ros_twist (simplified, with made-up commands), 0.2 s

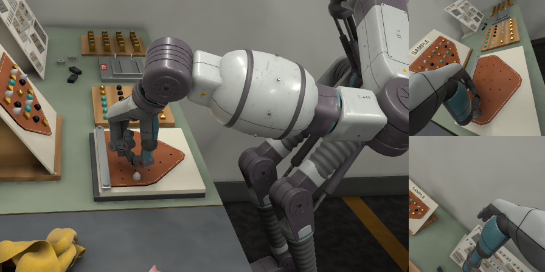R 773 -186 1200, 0 0 -100, 100 0 0, 119, tips 21 -14 152, 30 130 154, 6 130 155. L 714 392 819, -1 4 -100, -38 92 5, 0, tips 24 -43 134, 27 -70 136, 9 -55 79. Camera 1036 1355 1357, -40 -81 -42, -91 41 8

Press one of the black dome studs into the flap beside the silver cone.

right_twist: {linear: {x: 0.000, y: 0.000, z: 0.000}, angular: {x: 0.00, y: 0.00, z: 0.00}}
right_gripper: {position: 0.119}
right_thumb: {thumb_x: 0.000, thumb_y: 0.000, thumb_z: 0.000}
right_index: {index_x: 0.000, index_y: 0.000, index_z: 0.000}
right_middle: {middle_x: 0.000, middle_y: 0.000, middle_z: 0.000}
left_twist: {linear: {x: 0.000, y: -0.001, z: -0.023}, angular: {x: 0.00, y: 0.00, z: 0.00}}
left_gripper: {position: 0.000}
left_thumb: {thumb_x: 0.000, thumb_y: 0.000, thumb_z: 0.000}
left_index: {index_x: 0.000, index_y: 0.000, index_z: 0.000}
left_middle: {middle_x: 0.000, middle_y: 0.000, middle_z: 0.000}
